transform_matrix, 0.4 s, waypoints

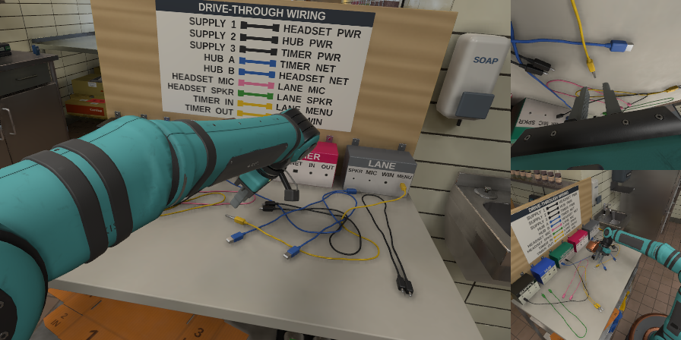R 627 -296 71, 32 40 -86, -78 62 0, 26. Base. Camera -28 -227 490, 88 -14 -46, -12 -99 6
matrix: -0.532 -0.783 0.322 0.627 -0.674 0.622 0.399 -0.296 -0.513 -0.005 -0.858 0.071; gripper: 0.026
base: 0.000 0.000 0.000

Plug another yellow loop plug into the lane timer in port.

matrix: -0.517 -0.801 0.303 0.623 -0.694 0.599 0.400 -0.302 -0.501 -0.003 -0.865 0.060
